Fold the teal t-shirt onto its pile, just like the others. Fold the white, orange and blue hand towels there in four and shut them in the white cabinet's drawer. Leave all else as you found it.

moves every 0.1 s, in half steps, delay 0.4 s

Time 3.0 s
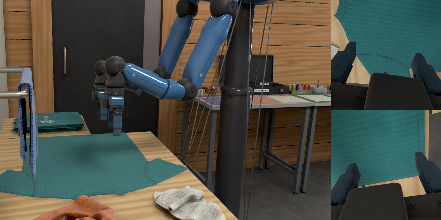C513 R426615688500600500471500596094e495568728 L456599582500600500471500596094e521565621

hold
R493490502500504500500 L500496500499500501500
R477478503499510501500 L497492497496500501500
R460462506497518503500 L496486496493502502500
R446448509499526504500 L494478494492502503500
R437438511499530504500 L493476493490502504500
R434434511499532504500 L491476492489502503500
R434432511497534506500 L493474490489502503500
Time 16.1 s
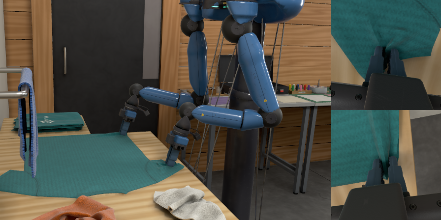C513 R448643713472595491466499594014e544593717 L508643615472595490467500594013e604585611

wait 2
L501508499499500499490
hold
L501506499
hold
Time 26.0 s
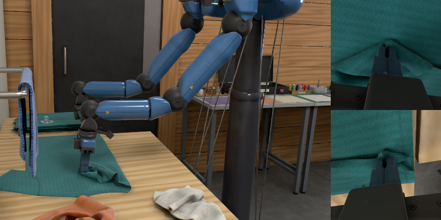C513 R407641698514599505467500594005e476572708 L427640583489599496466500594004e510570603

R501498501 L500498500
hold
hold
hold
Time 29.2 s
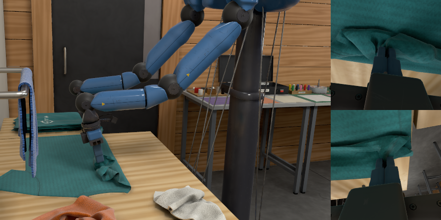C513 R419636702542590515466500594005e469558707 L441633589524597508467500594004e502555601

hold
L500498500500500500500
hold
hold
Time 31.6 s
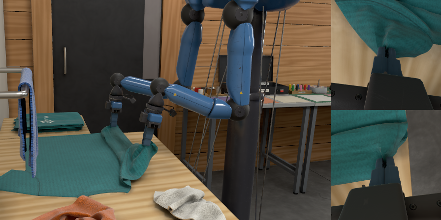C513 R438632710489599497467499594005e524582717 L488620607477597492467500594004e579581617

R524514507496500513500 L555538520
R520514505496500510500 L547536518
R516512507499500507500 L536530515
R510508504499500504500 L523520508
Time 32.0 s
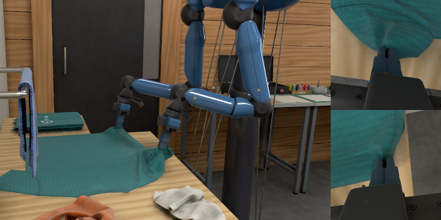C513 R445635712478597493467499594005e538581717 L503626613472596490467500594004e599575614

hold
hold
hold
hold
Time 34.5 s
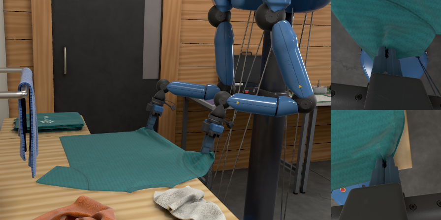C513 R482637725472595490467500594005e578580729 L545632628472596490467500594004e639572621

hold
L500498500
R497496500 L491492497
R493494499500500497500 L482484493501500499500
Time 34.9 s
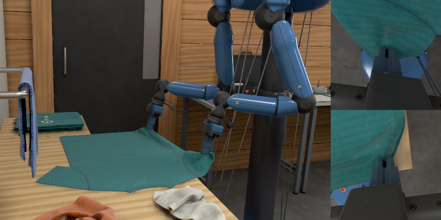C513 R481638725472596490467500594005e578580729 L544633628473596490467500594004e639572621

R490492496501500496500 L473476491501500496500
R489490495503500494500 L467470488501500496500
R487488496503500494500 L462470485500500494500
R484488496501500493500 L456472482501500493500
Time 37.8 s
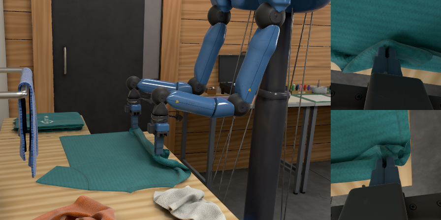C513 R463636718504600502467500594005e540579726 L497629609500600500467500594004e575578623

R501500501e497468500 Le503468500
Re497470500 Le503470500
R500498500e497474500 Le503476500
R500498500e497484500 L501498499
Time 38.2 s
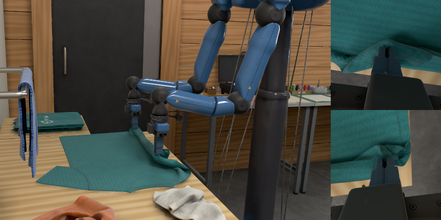C513 R463636718505600502467500594005e540574726 L497629609500600500467500594004e575574623

hold
hold
hold
hold
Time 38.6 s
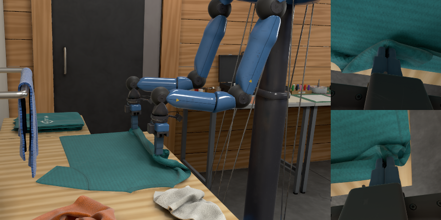C513 R463636718505600502467500594005e539569726 L497629609500600500467500594004e575569623

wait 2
R503500500 L501500501
R507500501 L506500503 B502500500
R509498503 L510500501 B504499500
R509500503 L510498501 B506499500
R511500503 L511498503 B507499500
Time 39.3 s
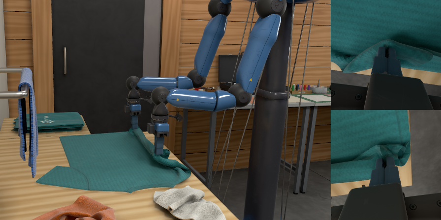C513 R463636718505600502467500594005e539569726 L497629609500600500467500594004e575569623

R514500503 L514500503 B508499500
R518500504 L518502504 B509498500
R521500504 L521500504 B510498500
R523498505 L524498504 B511498500
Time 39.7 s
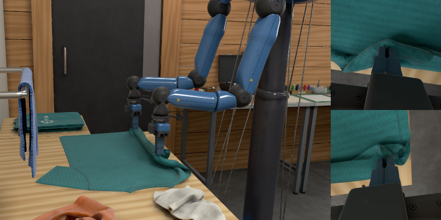C513 R464636718504600502467500594005e540569726 L497629609500600500467500594004e576569623

R526500505 L524500504 B511498500
R526500505 L526500505 B512498501
R528500505 L528500505 B514498501
R528500505 L530500504 B515498500
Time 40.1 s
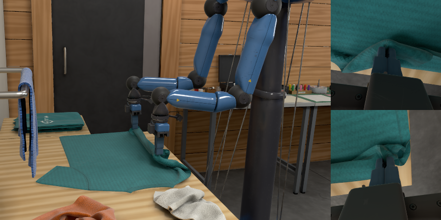C513 R464636718504600502467500594005e540570726 L497629609500600500467500594004e576570623

R531500505 L530500504 B515498500
R533500507 L530500507 B515497500
R533500507 L533500507 B516497500
R533500507 L534498508 B516497500
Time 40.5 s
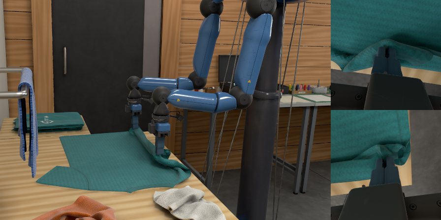C513 R464636718504600502467500594005e540571726 L498629609500600500467500594004e576571623

R533500507 L533498507 B516498500
R533500507 L531500505 B516498500
R533500507 L533500504 B516497501
R533500507 L534500505 B516497501
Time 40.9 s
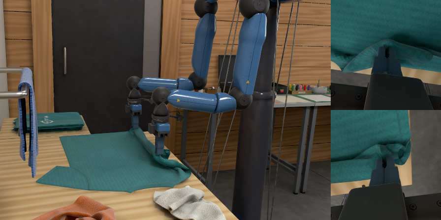C513 R464636718504600502467500594005e541572725 L498629609500600500467500594004e576572623

R533500507 L533500507 B515497500
R530500507 L530500507 B515498500
R528498505 L528500505 B514498500
R528498505 L528500505 B514498500
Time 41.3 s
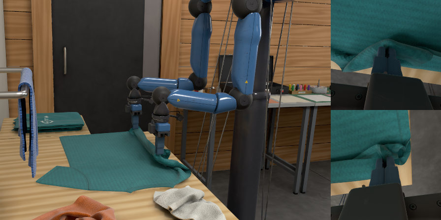C513 R464636718504600502466500594005e541572725 L498629609500600500466500594004e577572624

R527500504 L526500505 B513498500
R524500504 L524500504 B512498500
R523500505 L521498504 B511498500
R520500505 L521500504 B510498500
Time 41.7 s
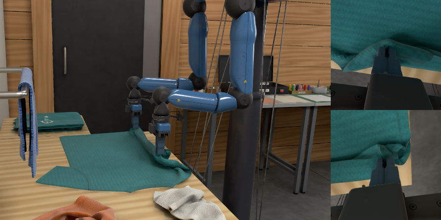C513 R464636718504600502466500594005e541571724 L498629609500600500466500594004e577571623

R518500504 L518500504 B508498500
R517500503 L517500503 B507499500
R514498503 L514498503 B506499501
R510498501 L510498501 B505499501
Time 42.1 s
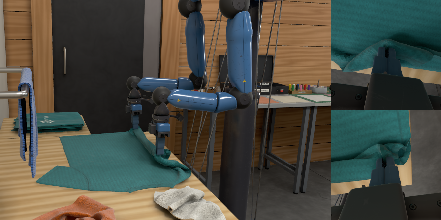C513 R464636718504600502466500594005e541570723 L498629609500600500466500594004e577570623

R507500501 L507500501 B504499500
L504500501
R501500501
hold
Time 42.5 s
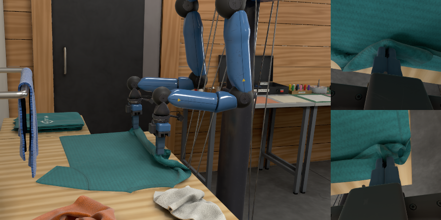C513 R464636718504600502466500594005e541570723 L498629609500600500466500594004e577570623

hold
hold
L500500500
hold
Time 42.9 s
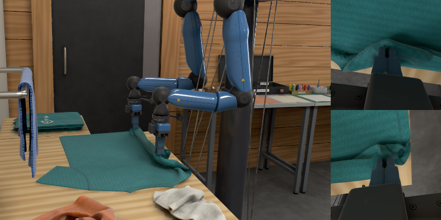C513 R464636718505600502466500594005e541569723 L498629609500600500466500594004e577570623

hold
hold
hold
R499500499501500496500 L493502496501500496500
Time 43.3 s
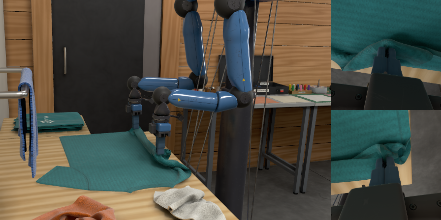C513 R464636718504600502466500594005e541569723 L498629609500600500466500594004e577569623

R494502497503500491500 L484506493504500490500
R489506497504500490500 L473512491507500482500
R484508496505500486500 L464514488508500477500
R484508493505500483500 L463514486508500477500
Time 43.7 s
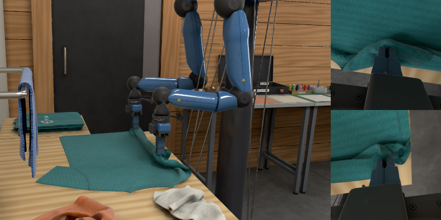C513 R464636718506600502466500594005e540570723 L498629609501600500466500594004e575570623

R484506493505500483500 L466514486508500477500
R486504495505500483500 L469512486508500477500
R486504495505500483500 L472512489508500477500
R484504496507500484500 L473514491508500477500
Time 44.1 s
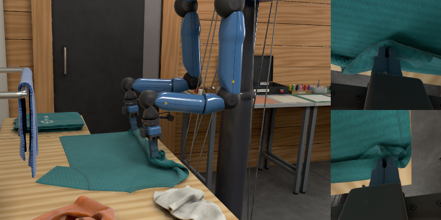C513 R461638717516599506466500594005e531571723 L491632607517598506466500594004e559572620

R484506496507500484500 L474512489508500477500
R484506493504500484500 L474510489508500477500
R484504493504500484500 L476510490507500476500
R486502495505500483500 L477510492507500476500
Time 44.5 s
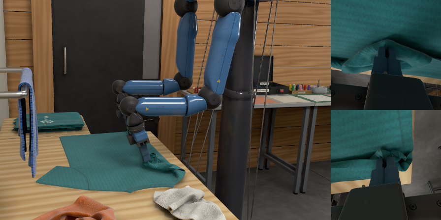C513 R458639716528595510466500594005e520572721 L484636604534593512466500594004e541570616

R486502495507500484500 L480508492508500477500
R489500497505500489500 L484504493508500483500
R493500499503500491500 L489502495505500489500
R497500497501500496500
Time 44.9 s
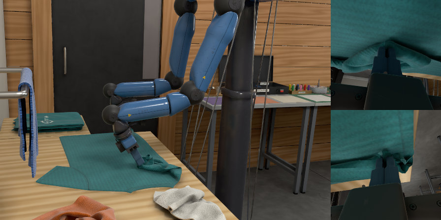C513 R455640715541590514467500594005e508571719 L479638602551584518466500594004e522564611

L500500500499500499500
hold
hold
hold
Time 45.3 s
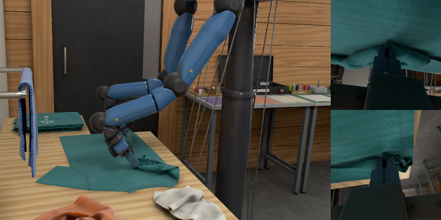C513 R453640714547587517467500594005e502570718 L476639601559578522466499594004e511558607

hold
hold
hold
hold
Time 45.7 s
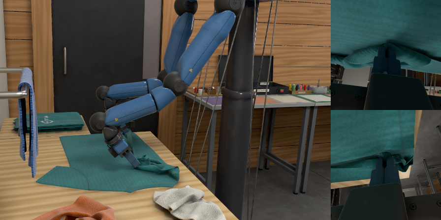C513 R453640714547587517467500594005e502570718 L476639601559578521466500594004e510558607

L499500499
L494500497
R499498501 L493498496
R499498501500500500540 L493500496500502500540
L493500496500502500540
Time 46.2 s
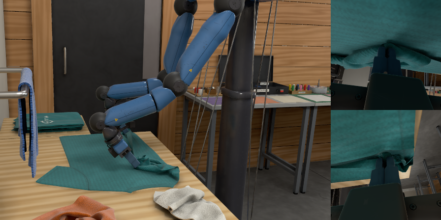C513 R453640714547587517467500594005e502570718 L476639601559578521466500594004e510558607

L493500496500500500540
L494500497500500500540
L496500499500500500534
L496498499
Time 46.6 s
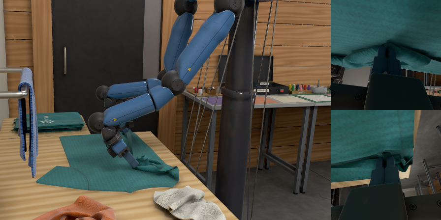C513 R453640714547587517467500594005e502570718 L475639600560578521467500594004e508556606

hold
hold
hold
hold
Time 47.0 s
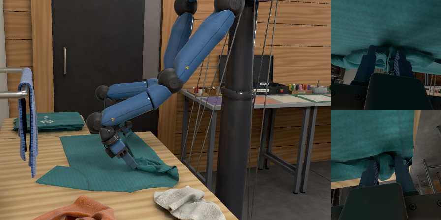C513 R453640714547587517467500594044e502570718 L473639600560578521467500594045e506554606

hold
R496492499497500506500 L493496499497500509500
R490486496495500511500 L486490495495500517500
R484480493495500517500 L480484492492500523500
R479476490493500521500 L473480488491500527500
R466474486490500524500 L464476488489500531500
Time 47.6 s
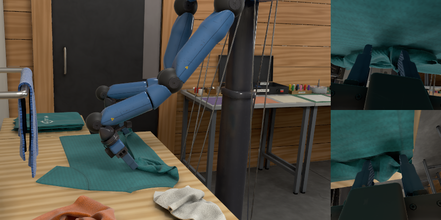C513 R453640714546587516467500594045e503570718 L473639599559578521467500594045e508556606

R453474482490500524500 L456474485491500533500
R435472476492500526500 L443472481489500531500
R420468470492500526500 L433470477489500531500
R416466469490500524500 L430470477489500531500
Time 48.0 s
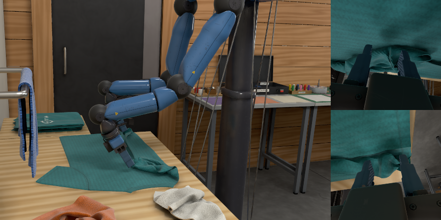C513 R449636712535593513467500594045e506570719 L468636598546588516467500594045e515561608

R415466467490500524500 L429468476489500531500
R415468467492500526500 L429466476489500531500
R417468467492500526500 L433468477491500530500
R432472473493500521500 L446474481492500526500
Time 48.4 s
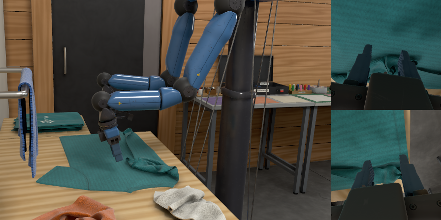C513 R433628706514599505467500594045e502570718 L454628593519598507467500594045e520563610

R452478481493500516500 L460480486493500518500
R476488490 L479488493496500510500
R493496499 L493496499
hold
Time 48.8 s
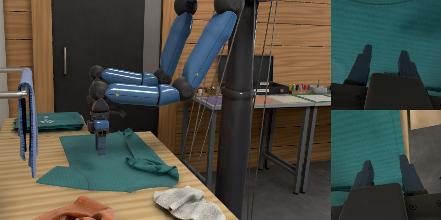C513 R414621699496600499467500594045e494568716 L439621588497600500467499594045e518562609

hold
hold
R500500500
R504500501501496501515 L506500500500504500515
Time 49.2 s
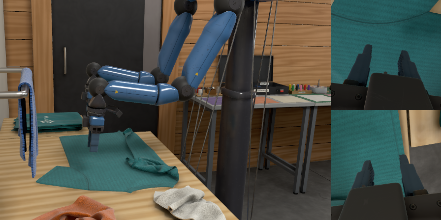C513 R409619697491600496466501594045e493567716 L435620586490599497467500594045e518562609

R513500507501488501500 L516500501500512500500
R523502511501478499500 L528500502499520499500
R530502515501470499500 L540500505499530499500
R537504519501464499500 L545500505500536497500
R537504519503462500500 L547500503500536497500
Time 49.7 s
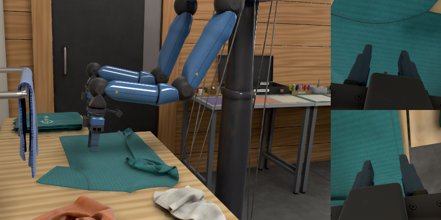C513 R410619698491600497464500593045e494568716 L436620586490599497470500595045e519563609

R536504518503464500500 L547500503497536497500
R536504518501464499500 L547502503497536497500
R537504519501464499500 L545502505500536497500
R537504519504464499500 L544500504500536497500
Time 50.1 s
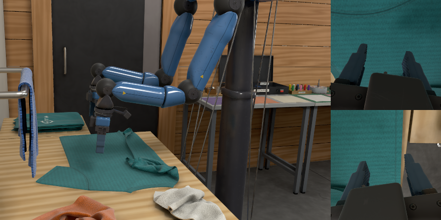C513 R417620701493600496443499582060e501569718 L444620587491600499493501600060e527566611

R536504518504464499500 L545500502497536497500
R536504518501464499500 L547502503499536496500
R537506519501464499500 L545502505500536497500
R537506519503464500500 L545502505499536499500
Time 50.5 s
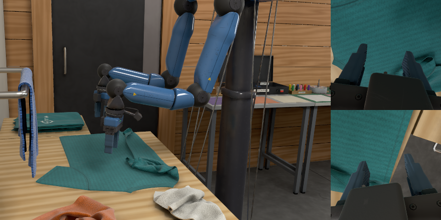C513 R425621705494600495422498563060e508571720 L455620588493600500521501598060e536569613

R536504518503464500500 L547502503497536497500
R536504518503464497500 L545500502499536496500
R537504519503464497500 L545500502500536497500
R537504519503464500500 L547502503500536497500
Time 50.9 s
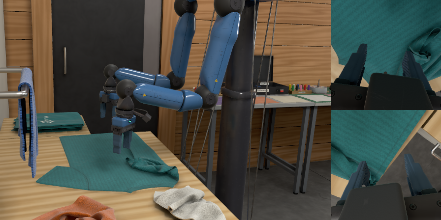C513 R432622709496600496409498542060e514571721 L464620589494600501544502590060e542570615

R537504519503464500500 L547502503497536497500
R536504518503464500500 L545500505497536497500
R536504518503464497500 L545500505500536497500
R536504521503464497500 L545500502500536497500
